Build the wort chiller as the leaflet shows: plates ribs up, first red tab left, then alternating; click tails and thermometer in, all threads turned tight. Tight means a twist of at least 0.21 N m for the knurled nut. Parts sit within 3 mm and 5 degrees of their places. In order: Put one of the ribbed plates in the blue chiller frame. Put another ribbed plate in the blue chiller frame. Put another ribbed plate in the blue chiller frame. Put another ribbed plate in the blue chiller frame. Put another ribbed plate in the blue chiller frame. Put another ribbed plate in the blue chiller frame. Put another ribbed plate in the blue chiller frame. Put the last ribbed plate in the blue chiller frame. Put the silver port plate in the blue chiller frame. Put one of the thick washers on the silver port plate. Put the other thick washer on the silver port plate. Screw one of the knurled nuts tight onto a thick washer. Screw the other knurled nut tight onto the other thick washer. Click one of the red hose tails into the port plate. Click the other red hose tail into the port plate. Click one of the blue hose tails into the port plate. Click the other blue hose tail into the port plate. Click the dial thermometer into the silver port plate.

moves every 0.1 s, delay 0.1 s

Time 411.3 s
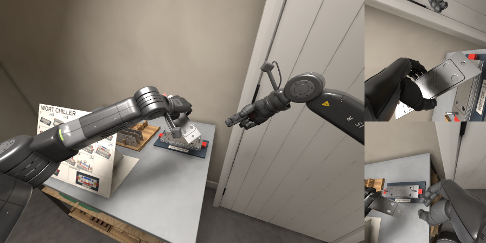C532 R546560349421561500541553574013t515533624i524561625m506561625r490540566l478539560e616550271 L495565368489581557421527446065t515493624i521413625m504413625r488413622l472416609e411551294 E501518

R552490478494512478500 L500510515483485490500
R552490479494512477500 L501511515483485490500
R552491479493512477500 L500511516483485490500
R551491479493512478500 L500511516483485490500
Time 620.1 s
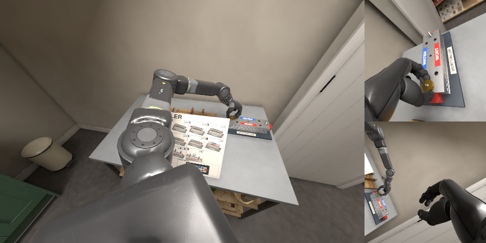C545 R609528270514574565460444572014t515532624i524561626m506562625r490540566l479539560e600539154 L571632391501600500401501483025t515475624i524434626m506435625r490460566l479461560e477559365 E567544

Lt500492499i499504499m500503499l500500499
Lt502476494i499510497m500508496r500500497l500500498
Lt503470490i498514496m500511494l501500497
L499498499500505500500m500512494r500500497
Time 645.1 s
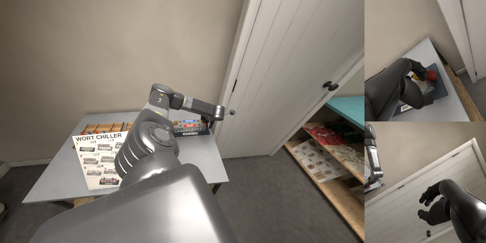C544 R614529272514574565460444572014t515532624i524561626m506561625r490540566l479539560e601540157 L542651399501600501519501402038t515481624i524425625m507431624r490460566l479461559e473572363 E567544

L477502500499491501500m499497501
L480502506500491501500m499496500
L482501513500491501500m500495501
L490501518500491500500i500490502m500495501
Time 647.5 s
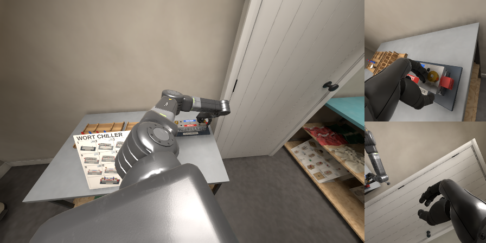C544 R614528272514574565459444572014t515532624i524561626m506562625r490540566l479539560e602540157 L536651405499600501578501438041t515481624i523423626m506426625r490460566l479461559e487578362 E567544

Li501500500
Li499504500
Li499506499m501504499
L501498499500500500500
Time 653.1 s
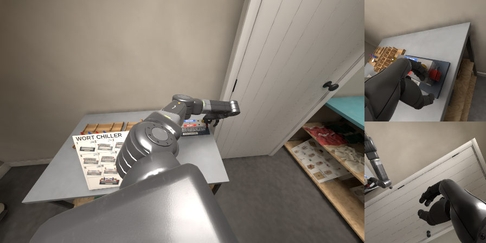C544 R613528272514574565459444572014t515532624i524561626m506562625r490540566l479539560e602540157 L546651400500600500581500441040t515481624i524426625m507426625r490460566l479461559e496581359 E567544

L469498502
L473499514
L484498522
L498499525
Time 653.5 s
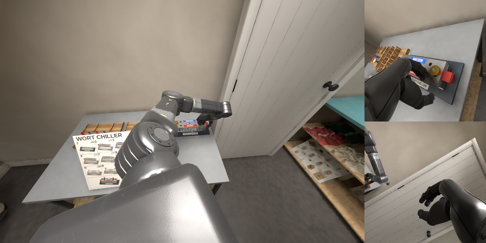C544 R614529272514574565460444572014t515532624i524561626m506561625r490540566l479539560e602540157 L535652400500600500581500441040t515481624i524426625m507426625r490460566l479461559e485578362 E567544

L508499524
L508499514
hold
L499498500
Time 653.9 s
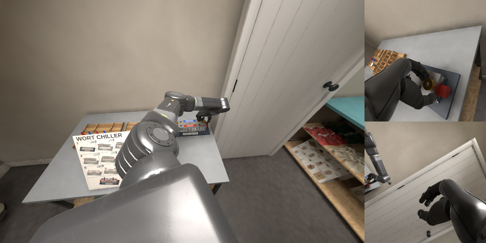C544 R614529272514574565460444572014t515532624i524561626m506561625r490540566l479539560e602540156 L536652409500600499581500441040t515481624i524426625m507426625r490460566l479461559e489579361 E567544

hold
hold
Lt500496500i500504500m500505500
hold
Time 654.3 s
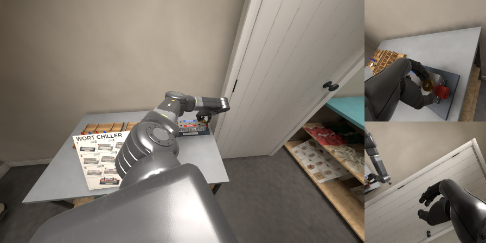C544 R614528272514574565460444572014t515532624i524561626m506561625r490540566l479539560e602540156 L536652409500600500581500441040t515481624i524426625m507426625r490460566l479461559e489579361 E567544

Lt500496500i500504500m500505500
Lt500497500i500504500m500505500
Lt500497500i500504500m500505500
Lt500497500i500504500m500505500
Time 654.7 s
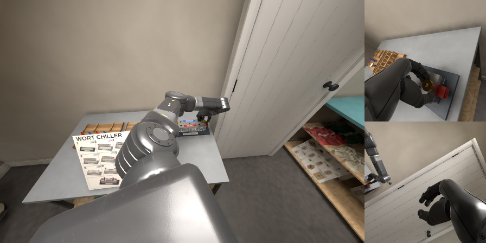C544 R614529272514574565460444572014t515532624i524561626m506562625r490540566l479539560e602540156 L536652409500600500581500441030t515477624i524431625m507432625r490460566l479461559e489579361 E567544

Lt500497500i500504500m500505500
Lt500501500i500504500m499500500
Lt500495499i500502499m499503498
Lt502479494i499508497m499510495r500500498l500500498
Lt503472491i498512496m500514495r500500497
Lt502474491r500500497l501500497
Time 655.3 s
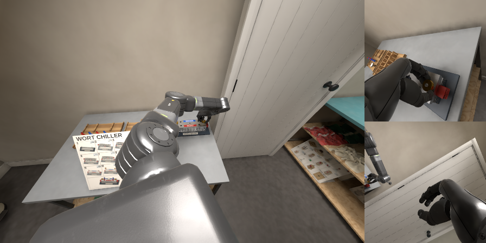C544 R614529272514574565460444572014t515532624i524561626m506562625r490540566l479539560e602540156 L536652409500600500581500441022t516473624i524435625m506437624r490460565l479461558e489579361 E567544

L500498499500509500500i498513496r500500497
L500499500500524500500t502473490i498514496m499514494r500500497l501499498
L499499500500537499500t502469488i498516495m499516493r500500497l500500498
L499499500500542499500t502466486i497517494m499517492r500500497l500500498
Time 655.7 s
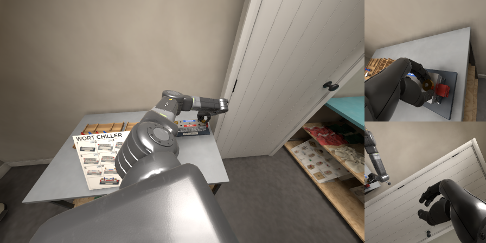C544 R614529272514574565460444572014t515532624i524561626m506562625r490540566l479539560e602540157 L536652409499600500567500426021t516473624i524436625m506437625r490460561l479460556e486578362 E567544

L500499500500542500500t502464484i497518493l500500498
L500499500500542500500r500499497l500499498
L502498500500542499500m500514493l500499498
L502498500500542499500
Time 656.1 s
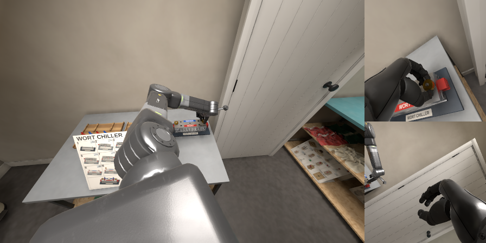C544 R614528272514574565459444572014t515532624i524561626m506561625r490540566l479539560e602540157 L536652410499600500516500401019t516472624i524435625m505440624r490460558l479460553e473572363 E567544

L502499499500543499500
L502499499500543499500i497519493r500499499l500499499
L502499499500540499500
L503499498500536500500
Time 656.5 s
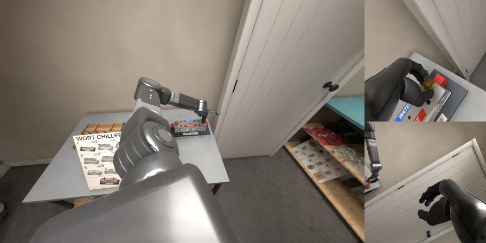C544 R614528272514574565459444572014t515532624i524561626m506562625r490540566l479539560e602540157 L536652410500600500459500409019t518472624i523434625m505441624r490459557l478459551e462565362 E567544

L503499497500533500500t498465484i498521492m500512494r499498499
L503499497500522499500
Lt495466485m501511495
L500498498500500500500
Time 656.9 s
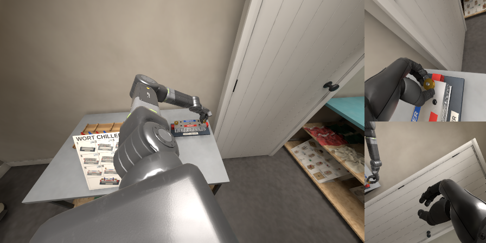C544 R614528272514574565459444572014t515532624i524561626m506562625r490540566l479539560e602540156 L536652410500600501429501430019t520471624i522434625m505442624r490457556l478458551e459562362 E567544

hold
L501499498t494466485m500510495
hold
hold
Lt498470488i499520493m500509495
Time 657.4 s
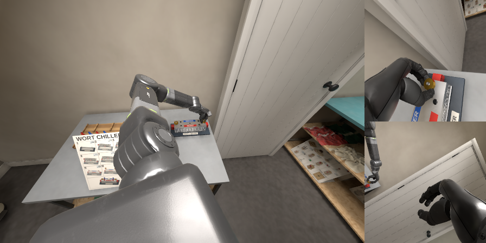C544 R614528272514574565460444572014t515532624i524561626m506561625r490540566l479539560e602540156 L535652410500600501430501429019t519472624i523434625m506441624r490457556l478458551e459562362 E567544

Lt496485496i500509498m500504498
Lt499500500i499500500m500499500
Lt499501500i499499500
Lt499501500i499498500m500498500
Lt500501500i500498500m500498500
Lt500503500i500496500m500497500
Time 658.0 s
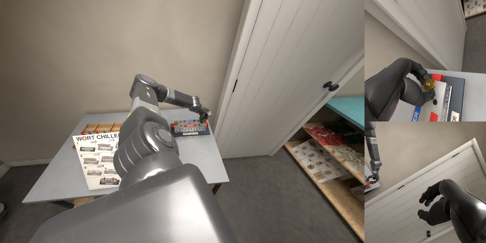C544 R614529272514574565460444572014t515532624i524561626m506561625r490540566l479539560e602540156 L535652410500600501430501429024t520475624i522432626m506439625r490457556l478458551e459562362 E567544

Lt498505500i501494500m500490500r500502504l501502502
Lt497504500i501497500m500488500r500501504l501503503
Lt496502500i501500500m500492500r500502507l500501504
Lm500498501r500500504l500501503
